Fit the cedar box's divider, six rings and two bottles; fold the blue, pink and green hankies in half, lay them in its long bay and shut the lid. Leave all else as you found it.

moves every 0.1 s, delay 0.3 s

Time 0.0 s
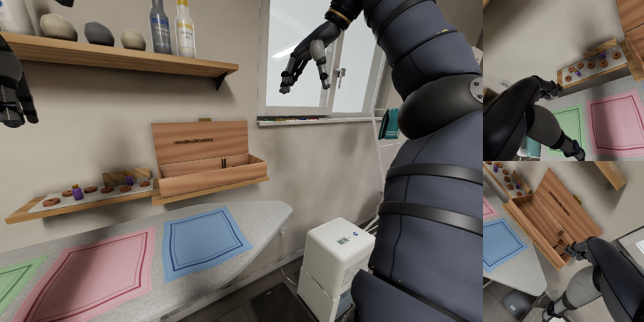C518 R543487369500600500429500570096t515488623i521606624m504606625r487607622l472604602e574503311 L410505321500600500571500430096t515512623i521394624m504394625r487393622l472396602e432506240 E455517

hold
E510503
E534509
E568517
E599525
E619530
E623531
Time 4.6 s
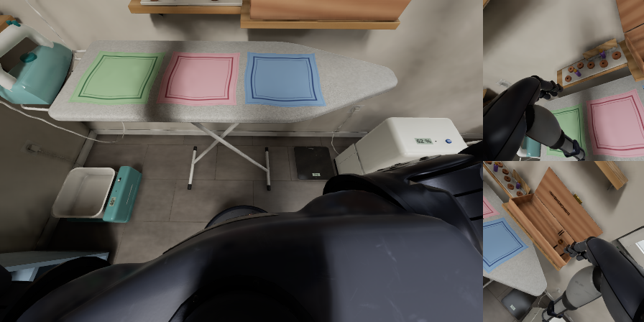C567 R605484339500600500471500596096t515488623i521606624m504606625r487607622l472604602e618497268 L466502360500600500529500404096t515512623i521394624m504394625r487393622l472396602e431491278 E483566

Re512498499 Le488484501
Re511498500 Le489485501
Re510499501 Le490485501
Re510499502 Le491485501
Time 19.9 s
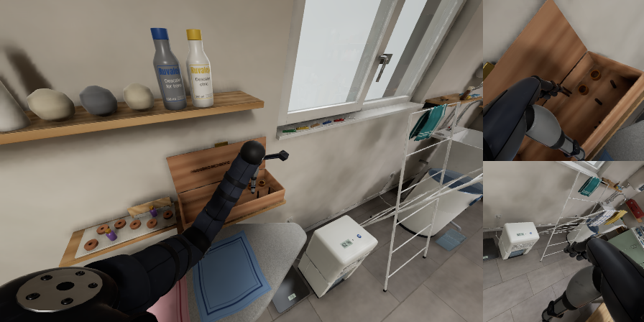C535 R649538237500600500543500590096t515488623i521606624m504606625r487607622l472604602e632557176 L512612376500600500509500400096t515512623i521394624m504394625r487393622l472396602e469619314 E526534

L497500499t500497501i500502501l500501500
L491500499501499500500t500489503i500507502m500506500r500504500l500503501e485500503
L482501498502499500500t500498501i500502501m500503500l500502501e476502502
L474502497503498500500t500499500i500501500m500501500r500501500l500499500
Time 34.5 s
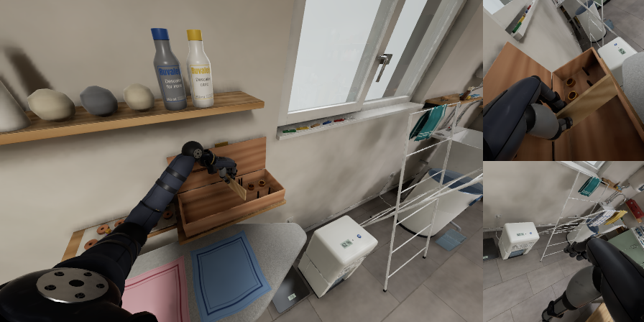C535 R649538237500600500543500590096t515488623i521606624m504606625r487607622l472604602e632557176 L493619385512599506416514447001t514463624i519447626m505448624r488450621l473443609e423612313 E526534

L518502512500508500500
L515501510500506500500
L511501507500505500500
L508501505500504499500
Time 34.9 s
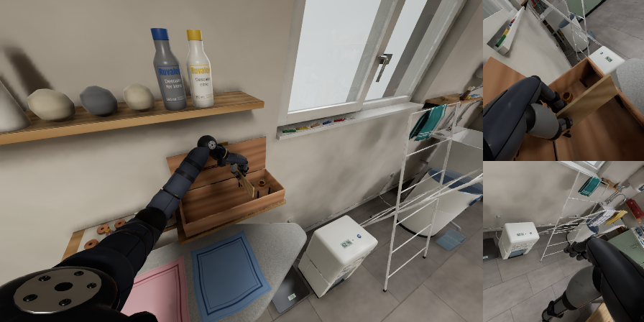C535 R649538237500600500543500590096t515488623i521606624m504606625r487607622l472604602e632557176 L505621392513599502408513463001t514463624i519447626m505448624r488450621l473443609e438607323 E526534

L504500503
L501500501500500500500
hold
Lm500505497r500501499
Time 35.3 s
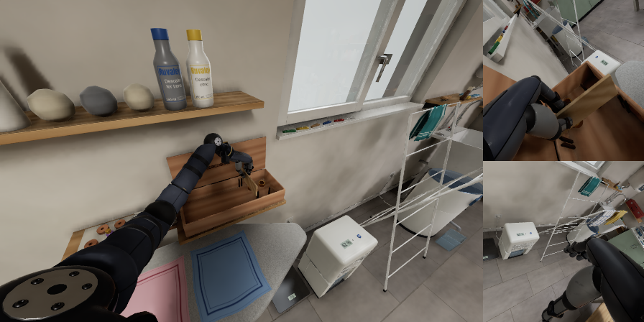C535 R649538237500600500543500590096t515488623i521606624m504606625r487607622l472604602e632557176 L509621395514599501406513468001t514463624i519447626m505448624r488450621l473443609e442605326 E526534

hold
L500501500
L499502500499501500500
L499503499
L499503499499502499500
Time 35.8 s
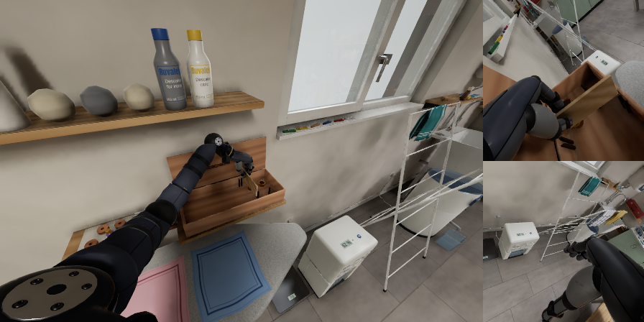C535 R649538237500600500543500590096t515488623i521606624m504606625r487607622l472604602e632557176 L509621395514599501406513468001t514463624i519447626m505448624r487450621l473443609e443605326 E526534

L499504499
L499504500499501499500
L499504500
L499505500
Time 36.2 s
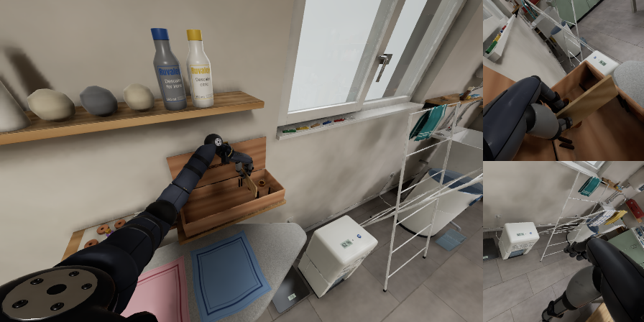C535 R649538237500600500543500590096t515488623i521606624m504606625r487607622l472604602e632557176 L508622395514599499406513470001t514463624i519447626m505448624r487450621l473443609e443605326 E526534

L499506499
L500506499
L500506500
L500507500
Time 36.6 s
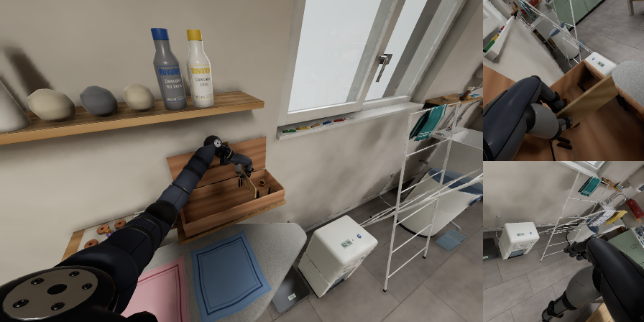C535 R649538237500600500543500590096t515488623i521606624m504606625r487607622l472604602e632557176 L508625395515599498405514471001t514463624i519447626m505448624r487450621l473443609e443606325 E526534

L500507500
L499507501
L499507501
L500507500
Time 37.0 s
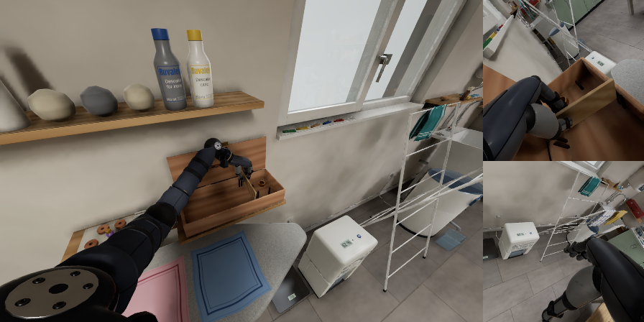C535 R649538237500600500543500590096t515488623i521606624m504606625r487607622l472604602e632557176 L508627394515599498405514471001t514463624i519447626m505448624r487450621l473443609e443607325 E526534

L500507500
L499507500
L499507500
L500508501
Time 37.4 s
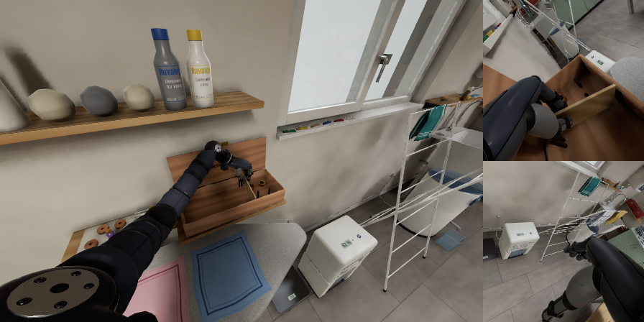C535 R649538237500600500543500590096t515488623i521606624m504606625r487607622l472604602e632557176 L508630395515599498405514471001t514463624i519447626m505448624r487450621l473443609e443607324 E526534

L500508501
hold
hold
hold
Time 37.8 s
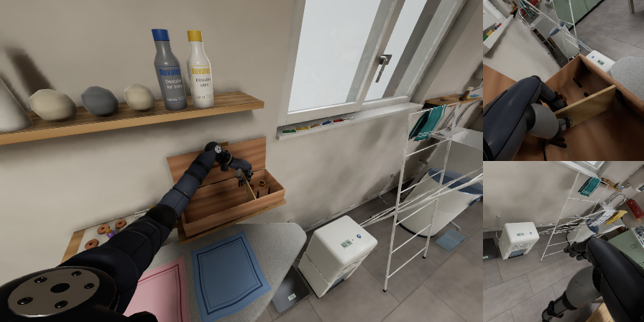C535 R649538237500600500543500590096t515488623i521606624m504606625r487607622l472604602e632557176 L508631395515599499405514471000t514463624i519447626m505448624r487450621l473443609e443608324 E526534

L499502501t501483494i501514495m500504498r501501500
L499499500t501484494i501513495
L500494500t500485495r500501500
L501489499t500486495i500512495m500503498r500501500
L501485497i500511496m500503499
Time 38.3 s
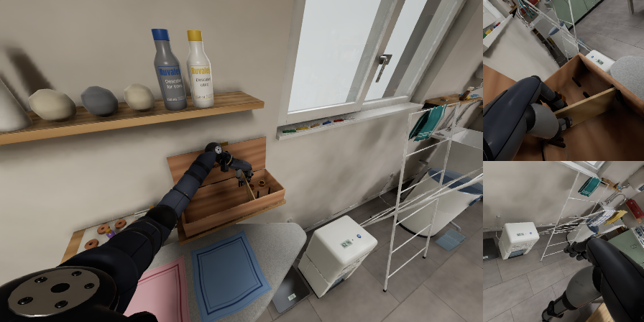C535 R649538237500600500543500590096t515488623i521606624m504606625r487607622l472604602e632557176 L508631395515599499405514471001t514463624i519447626m504448624r487449621l473443609e443608324 E526534

L501483495500501500500i500510496
L502482495t500486495i499509496r500502499
L503482495i499509497
L502483495
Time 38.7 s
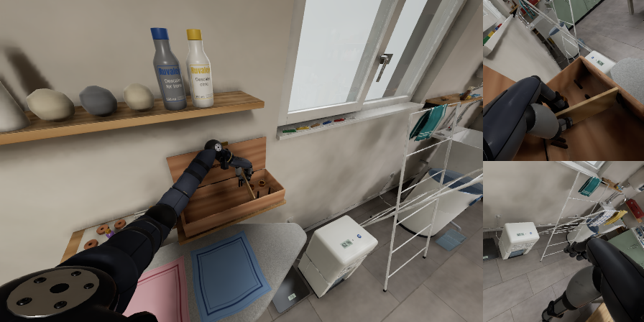C535 R649538237500600500543500590096t515488623i521606624m504606625r487607622l472604602e632557176 L508626393515599498405514471001t514464624i521447626m504448624r488449622l473443609e442606324 E526534

L502483496
L502484495
L503486493
L504491492
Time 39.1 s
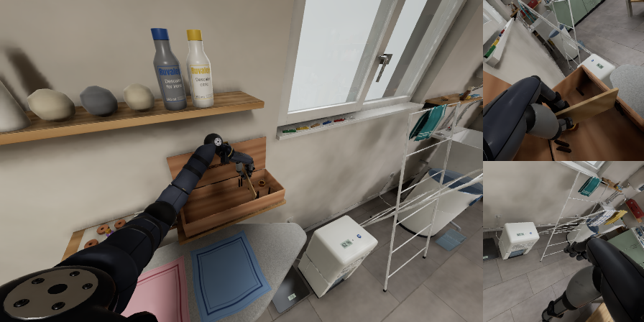C535 R649538237500600500543500590096t515488623i521606624m504606625r487607622l472604602e632557176 L509620392515599498405514471002t514464624i521447626m504448624r487449622l473443609e442605325 E526534

L504497491
L504500492499500500500t501487496
L503500494
L502500496
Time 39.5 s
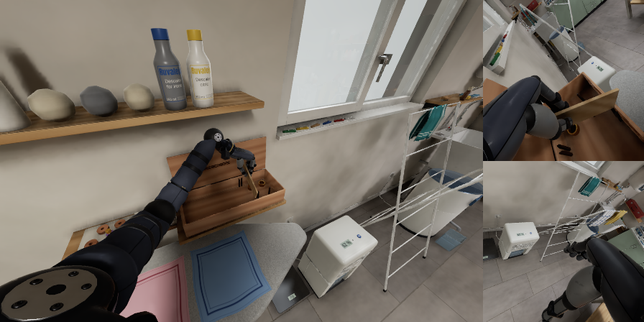C535 R649538237500600500543500590096t515488623i521606624m504606625r487607622l472604602e632557176 L511614389515599498405514471001t514464624i521447626m504448624r487449622l473443609e442605326 E526534

Lm500502499
hold
hold
L500502500
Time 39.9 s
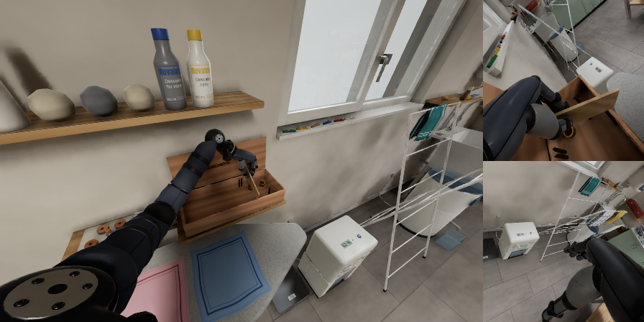C535 R649538237500600500543500590096t515488623i521606624m504606625r487607622l472604602e632557176 L512614386515599498405513471002t514464624i521448626m504448624r487449622l473443609e442605325 E526534

L500503500
L500504500
L499505500
L499506500
L499506500
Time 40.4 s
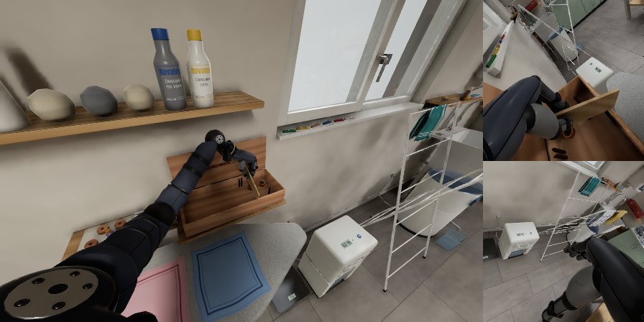C535 R649538237500600500543500590096t515488623i521606624m504606625r487607622l472604602e632557176 L512615386515599497405513471002t514464624i521448626m504448624r487449622l473443609e442605325 E526534

L500506501
L500506502
L499506502
L499506502
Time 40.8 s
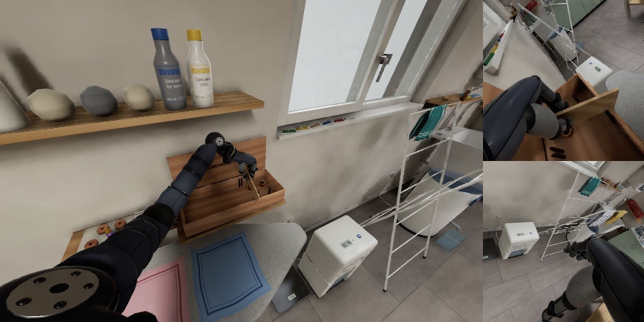C535 R649538237500600500543500590096t515488623i521606624m504606625r487607622l472604602e632557176 L512617386515599497405513471002t514464624i521448626m504448624r487449622l473443609e441606324 E526534

L499506502
L499506501
L498506501
L499506502501500500500
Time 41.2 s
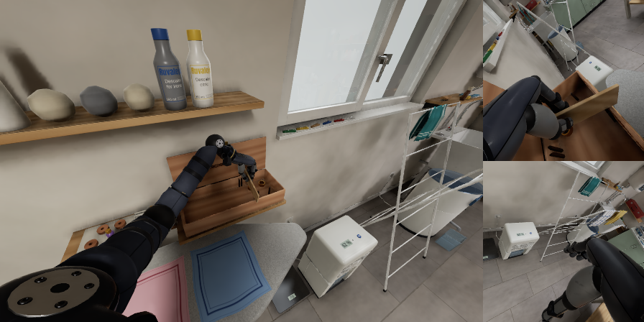C535 R649538237500600500543500590096t515488623i521606624m504606625r487607622l472604602e632557176 L512620387515599497405514471002t514464624i521448626m504448624r487449622l473443609e442607324 E526534

L499506503
L499506502
L499505501
L499503501
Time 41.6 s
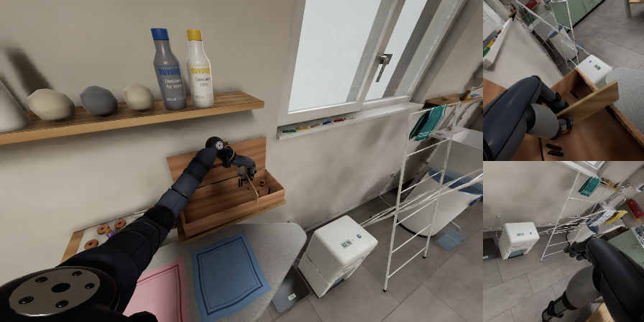C535 R649538237500600500543500590096t515488623i521606624m504606625r487607622l472604602e632557176 L511622388515599498405514471002t514464624i521448626m504448624r487449622l473443609e441608323 E526534

Lm500503498r501503499
hold
L500500500
hold
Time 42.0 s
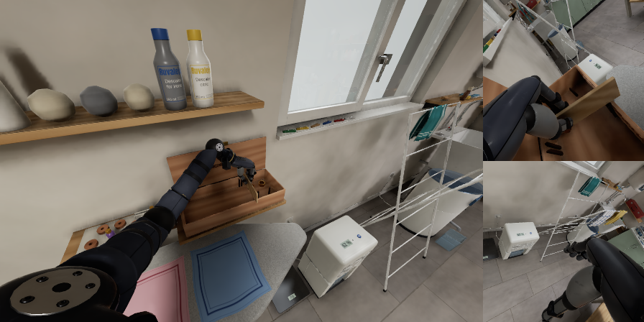C535 R649538237500600500543500590096t515488623i521606624m504606625r487607622l472604602e632557176 L511624389515599498405514471002t514464624i521448626m504448624r487449622l473443609e441608323 E526534

Lt501484494i499510496
L500499500t502480493i499512495m500504499
L500497501t502479492m500504498r500503498
L499494501i498512495
L499494501
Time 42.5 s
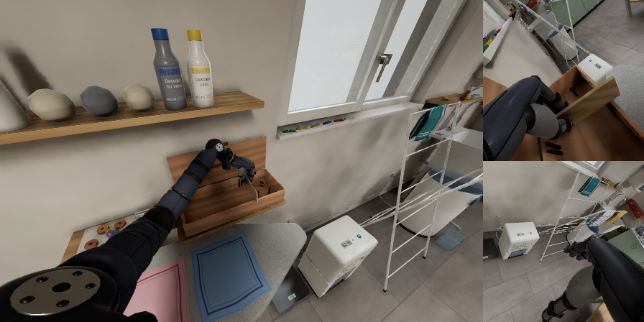C535 R649538237500600500543500590096t515488623i521606624m504606625r487607622l472604602e632557176 L511625389515599498405514471001t515464624i522448626m504448624r488449622l473443609e441608323 E526534

L499494501
L500495501
hold
hold
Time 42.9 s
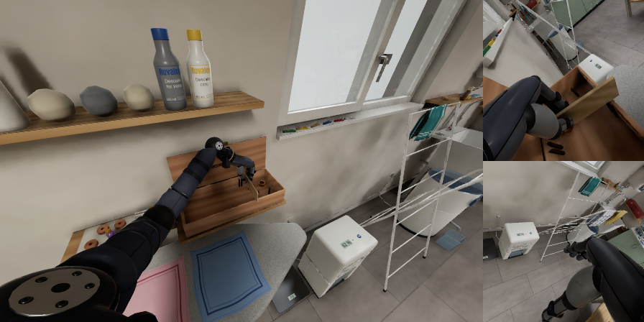C535 R649538237500600500543500590096t515488623i521606624m504606625r487607622l472604602e632557176 L511622389515599498405514471001t515464624i521448626m503449624r488450621l473443609e441607324 E526534

hold
L499500502499500501500i499514494
L498500504
L498500506499499502500
L498501506499499503500
